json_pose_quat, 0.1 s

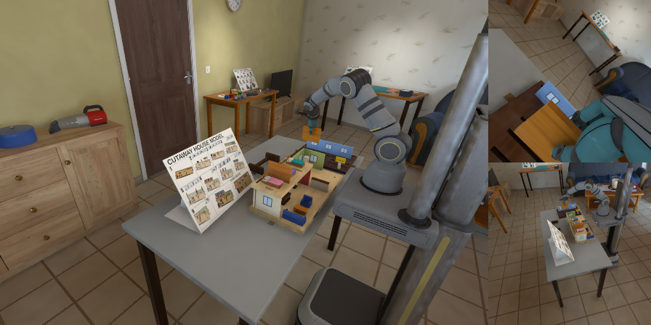R 466 -317 169, 0 0 -100, 0 -100 0, 3, tips 13 29 104, 20 45 106, 5 46 105. Base. Camera 33 958 637, 51 -73 -46, -81 -58 2
{"arm": {"position": [0.466, -0.317, 0.169], "rotation": [0.002, -1.000, 0.001, -0.002], "gripper": 0.003, "thumb": [0.013, 0.029, 0.104], "index": [0.020, 0.045, 0.106], "middle": [0.005, 0.046, 0.105]}, "base": [0.000, 0.000, 0.000]}

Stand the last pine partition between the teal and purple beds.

{"arm": {"position": [0.459, -0.281, 0.226], "rotation": [0.002, -1.000, 0.005, -0.002], "gripper": 0.000, "thumb": [0.015, 0.041, 0.100], "index": [0.019, 0.038, 0.103], "middle": [0.005, 0.040, 0.102]}}
